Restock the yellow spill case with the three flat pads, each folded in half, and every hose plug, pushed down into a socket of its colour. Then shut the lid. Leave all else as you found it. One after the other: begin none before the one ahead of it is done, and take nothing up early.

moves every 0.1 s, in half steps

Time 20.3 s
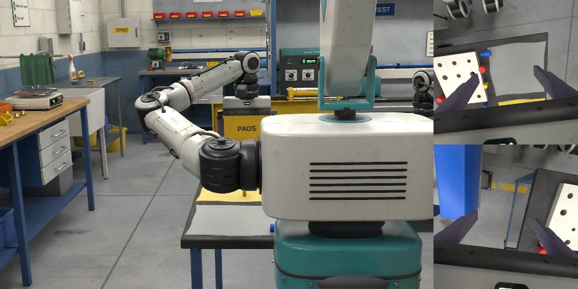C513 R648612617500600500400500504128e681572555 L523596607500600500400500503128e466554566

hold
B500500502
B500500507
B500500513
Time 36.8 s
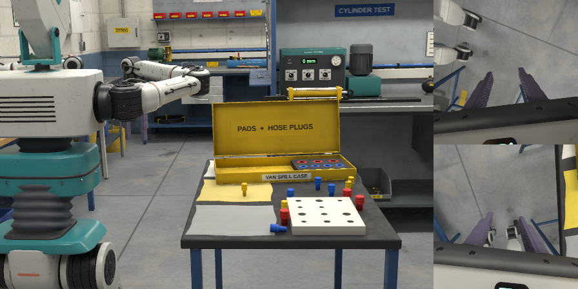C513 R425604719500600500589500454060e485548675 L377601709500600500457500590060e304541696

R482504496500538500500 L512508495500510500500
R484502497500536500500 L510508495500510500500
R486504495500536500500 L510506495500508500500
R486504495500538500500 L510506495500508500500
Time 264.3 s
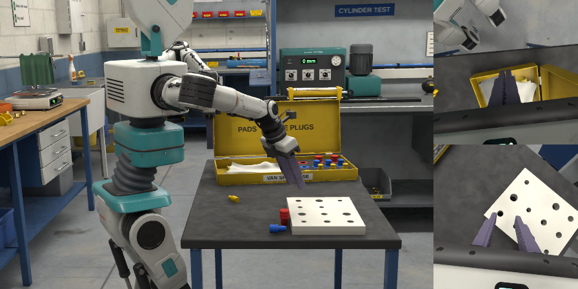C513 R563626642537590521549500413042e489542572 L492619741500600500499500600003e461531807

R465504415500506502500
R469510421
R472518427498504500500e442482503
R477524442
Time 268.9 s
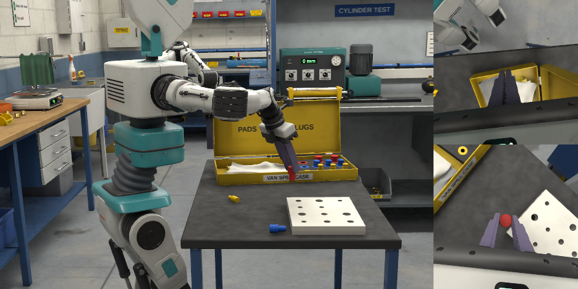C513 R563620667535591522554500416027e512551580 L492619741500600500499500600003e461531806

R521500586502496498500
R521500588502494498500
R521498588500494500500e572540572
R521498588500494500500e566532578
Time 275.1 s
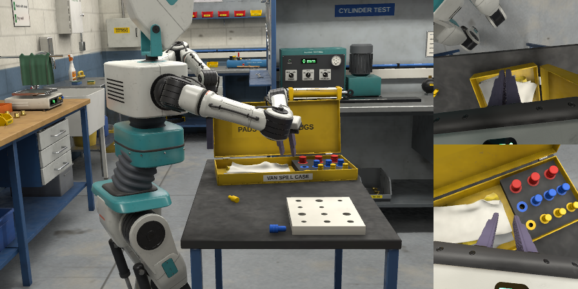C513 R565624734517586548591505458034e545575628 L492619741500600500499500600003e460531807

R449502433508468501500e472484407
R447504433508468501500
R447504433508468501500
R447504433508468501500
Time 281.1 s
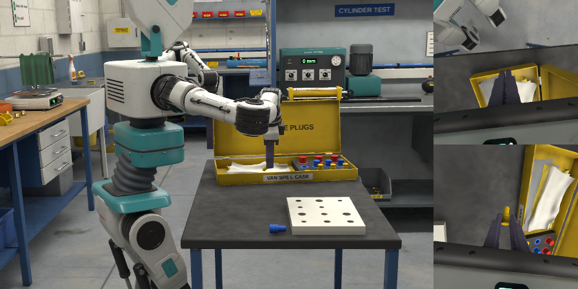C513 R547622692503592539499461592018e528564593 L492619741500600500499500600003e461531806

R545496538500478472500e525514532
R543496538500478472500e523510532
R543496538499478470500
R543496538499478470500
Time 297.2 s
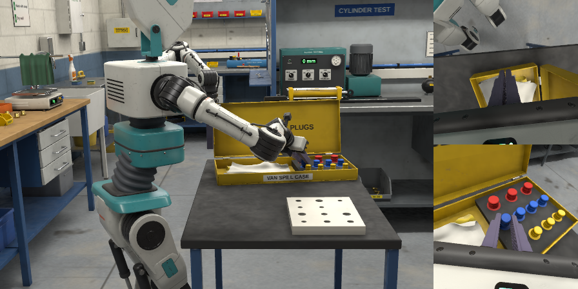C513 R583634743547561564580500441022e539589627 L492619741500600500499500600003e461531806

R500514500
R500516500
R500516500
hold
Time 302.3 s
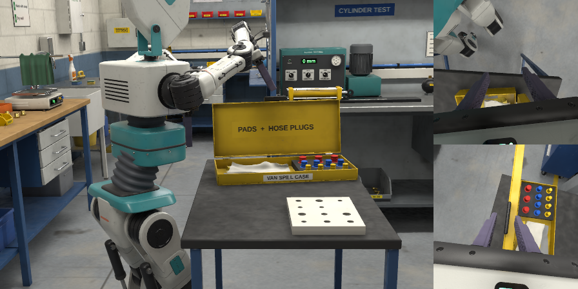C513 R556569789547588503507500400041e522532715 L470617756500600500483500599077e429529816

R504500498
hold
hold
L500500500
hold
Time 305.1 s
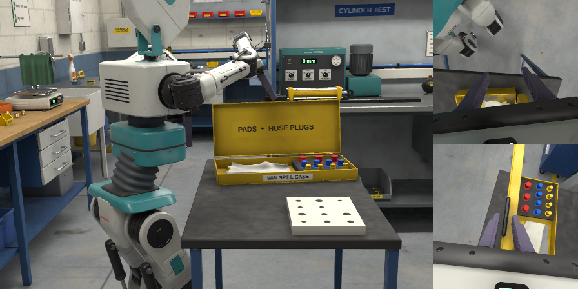C513 R558579787547588500507496400028e526538714 L470617756500600500483500599077e429529816

R500500502500500500497
R500500500500500500497
R500500500500500500497
R502500500500500500497
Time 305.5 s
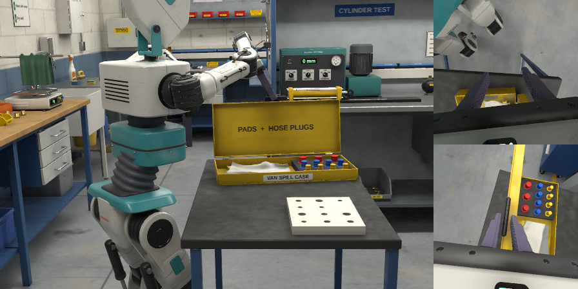C513 R558579787547588500507496400022e526538714 L470617756500600500483500599077e429529816

R500500500500500500497
R500500500500500500497
R500500500500500500497
R500500500500500500497
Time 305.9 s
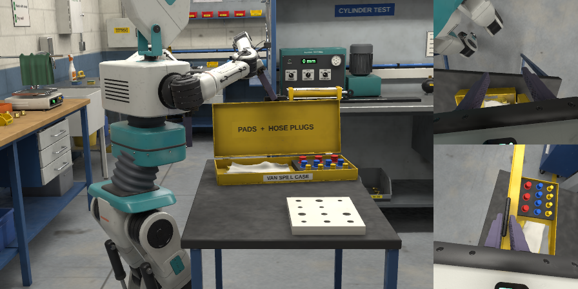C513 R558579787547588500507496400016e526538714 L470617756500600500483500599077e429529816

R500500500500500500497
R500500500500500500497
hold
R500500502500500500497
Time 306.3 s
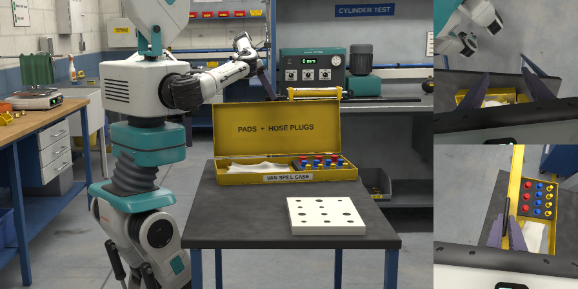C513 R558579787547588500507496400012e526538714 L470617756500600500483500599077e429529816

hold
hold
hold
hold
R501498494506500501500
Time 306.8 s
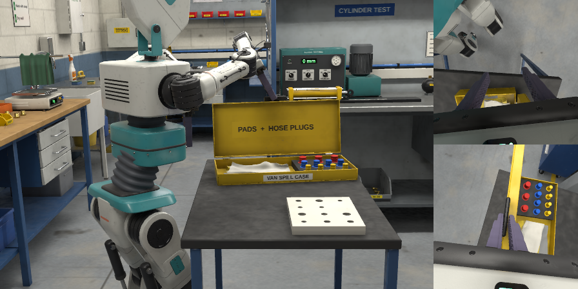C513 R558579787547588499507495400012e525538715 L470617756500600500483500599077e429529816

R501496484508500503500
R503494470510500505500
R503492460513500507500e559498445
R504494450515500509500e565492425
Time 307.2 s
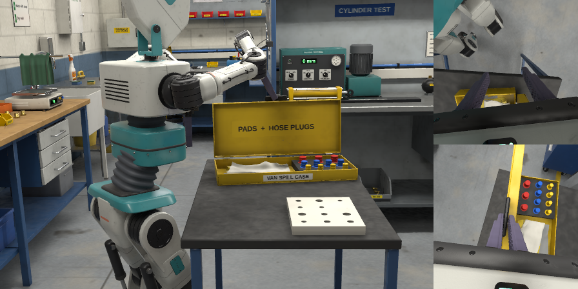C513 R558578781544589506507503400012e535538705 L470617756500600500483500599077e429529816

R505494444517500509500e564486411
R505498440517500509497e558496411
R505502440517500509500
R505506440521498510500
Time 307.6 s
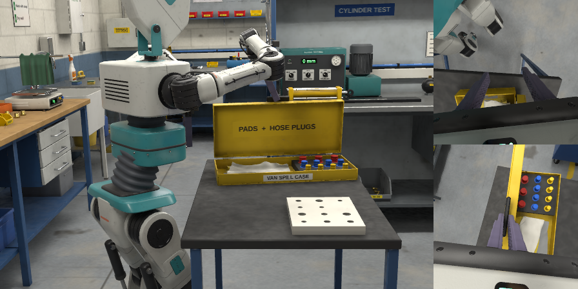C513 R559577768539591518507517402010e548538686 L470617756500600500483500599077e429529816

R505508440525498510500
R505512442527498512500
R505514444527496512500
R505518446527496512500
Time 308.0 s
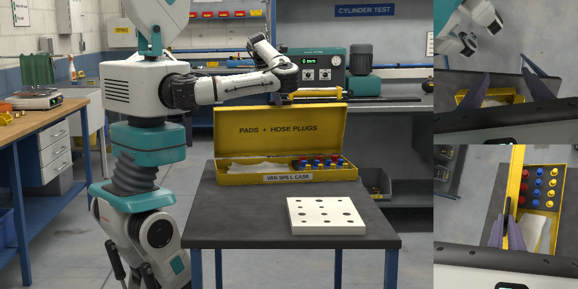C513 R560579755531588537506537407010e556546662 L470617756500600500483500599077e429529816

R507522446529494512500e506556386
R506526448529494514500
R506528450527494512500
R506530450527492512500
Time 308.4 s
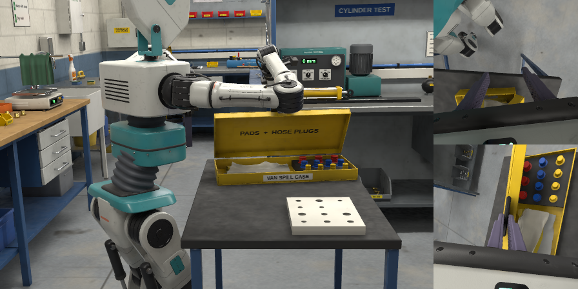C513 R561584743521580556506557418010e555557636 L470617756500600500483500599077e429529816

R506534452527492512500
R506536454527492510500
R506540458527492510500
R505542460525492510500
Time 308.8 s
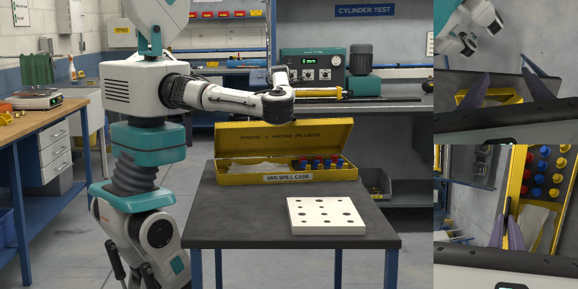C513 R561592733510567573505573432010e543560610 L470617756500600500483500599077e429529816

R505544462523490508500
R505548464521490508500
R505550466521492508500
R505552468520492506500
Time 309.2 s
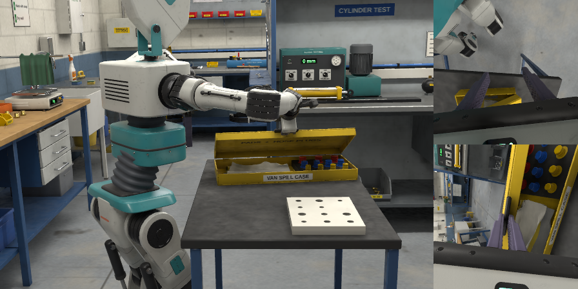C513 R562601724501552585503585448010e533555598 L470617756500600500483500599077e429529816

R505556470518494506500
R504558472516494505500
R504558476516494503500
R504556480514496503500
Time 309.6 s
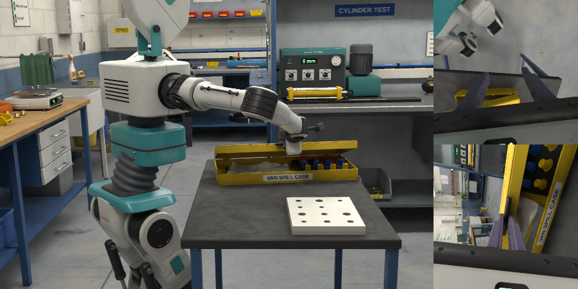C513 R562612718495539592503592461011e532555597 L470617756500600500483500599077e429529816

R505552484510498501500
R505548486508500501507
R505546490506500501500
R505542492504500500500
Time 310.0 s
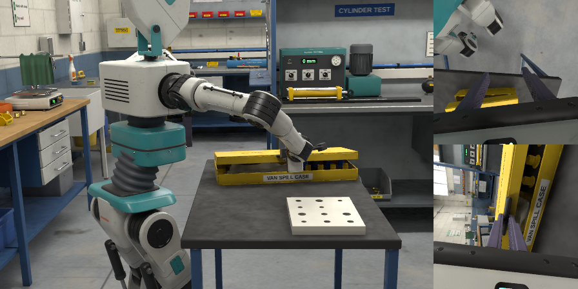C513 R562621715493531595502595469012e534560598 L470617756500600500483500599077e429529816

R504536496502500500500
R504528498502502500507
R504524498
R504520500500500500500
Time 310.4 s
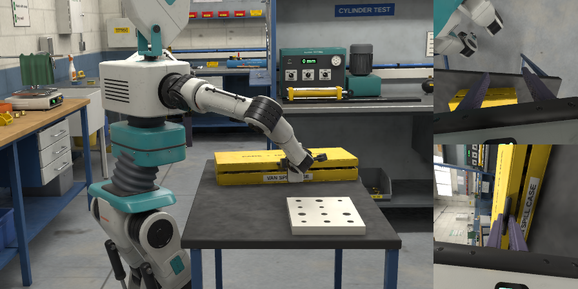C513 R563628714493527596502596473014e534563600 L470617756500600500483500599077e429529816

R504516500500500500500
R504510502500500500500
R504504502498500500507
hold
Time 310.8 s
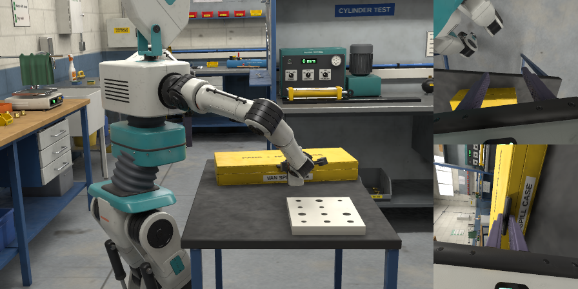C513 R563630713493526596502596474014e535564600 L470617756500600500483500599077e429529816

hold
R504504502
R504506504
R504510502
R504512502
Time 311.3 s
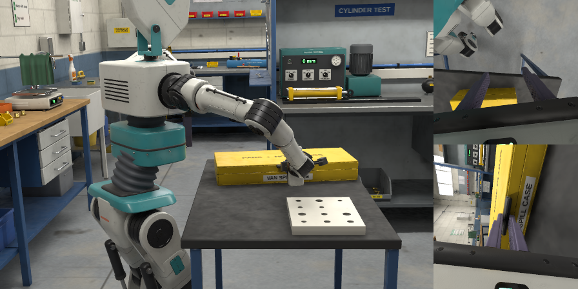C513 R563630713493526596502597474014e535565601 L470617756500600500483500599077e429529816

hold
hold
R502508502
R502504502
R502502502
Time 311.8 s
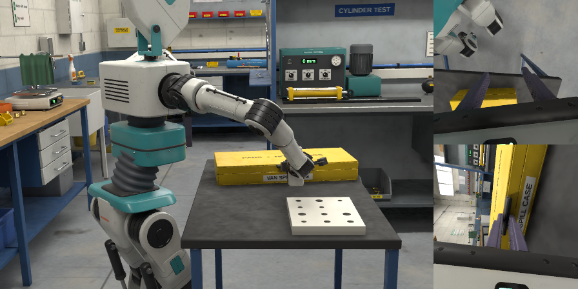C513 R563630713493526596502597474014e535565601 L470617756500600500483500599077e429529816

hold
hold
R502502502500500500531
hold
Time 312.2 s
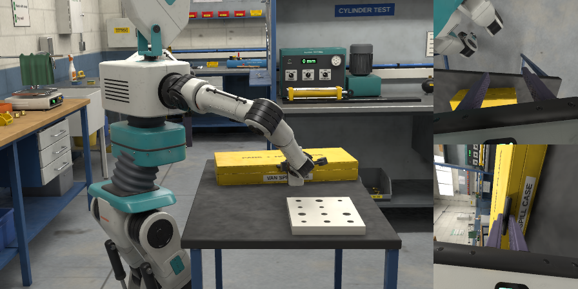C513 R563630713493526596502597474014e535565601 L470617756500600500483500599077e429529816

hold
hold
hold
hold
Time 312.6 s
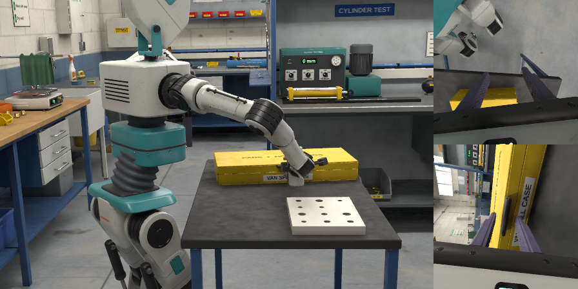C513 R563630714493527596502596474045e535565601 L470617756500600500483500599077e429529816

hold
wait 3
R501498488500500500532
R502494476
R503490464
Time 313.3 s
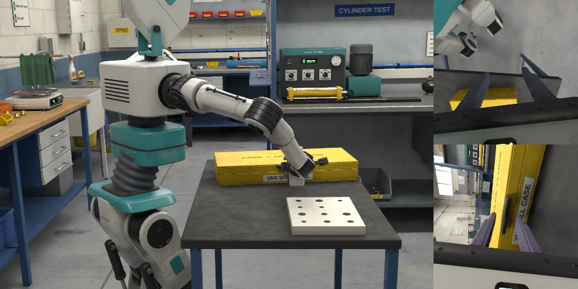C513 R563630711493527596502596474045e534563600 L470617756500600500483500599077e429529816

R502486454498500500500
R499478444488502499500
R495468439480504496500
R491458445474506494500
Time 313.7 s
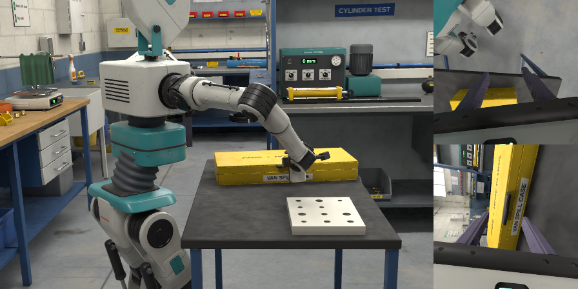C513 R563625699495535594503594465077e529551594 L470617756500600500483500599077e429529816

R486456451472506496500e448418472
R481456458474504496500e450424480
R477458466476504496500
R474466476480504498500
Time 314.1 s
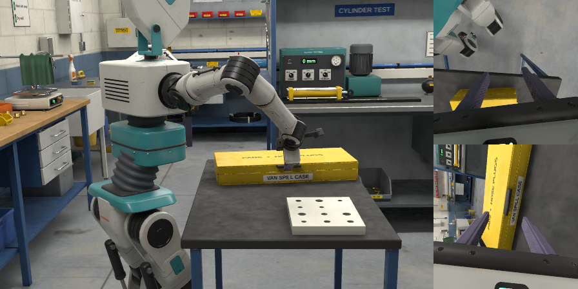C513 R559615690501553585504585447077e518533589 L470617756500600500483500599077e429529816

R475472484484502499500
R483478491488500499500
R488486495492500499500
R494494498
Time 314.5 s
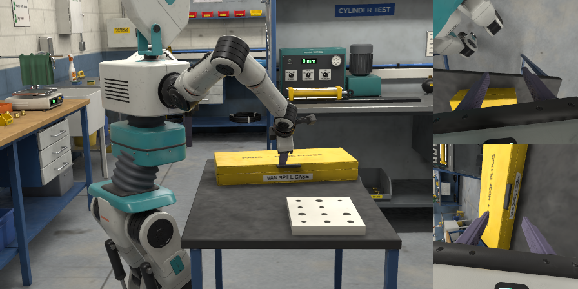C513 R555610687503561579504579439077e512522591 L470617756500600500483500599077e429529816

R498498500500500500500
hold
R500500500
hold
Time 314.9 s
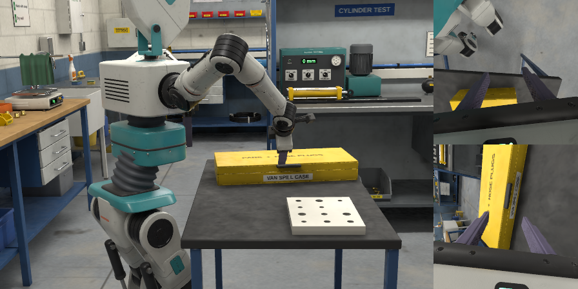C513 R554610687503561579504579439077e512522591 L470617756500600500483500599077e429529816

hold
hold
hold
hold
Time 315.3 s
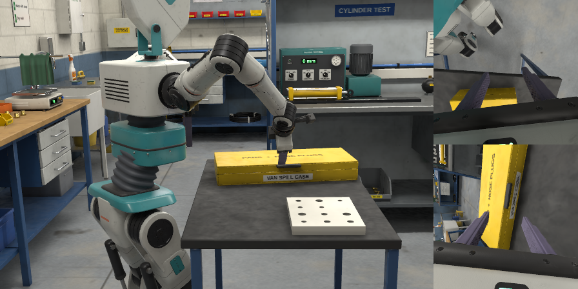C513 R554610687503561579504579439077e512522591 L470617756500600500483500599077e429529816

done
